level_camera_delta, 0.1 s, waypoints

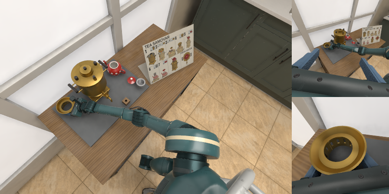R -420 937 324, -82 55 16, 19 0 98, 80. L -162 399 -142, -15 48 87, 99 12 10, 110. Base. Camera 971, 7 91 41, 100 -8 0

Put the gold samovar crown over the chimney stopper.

R511470485499500500491 L500500500 B500500500
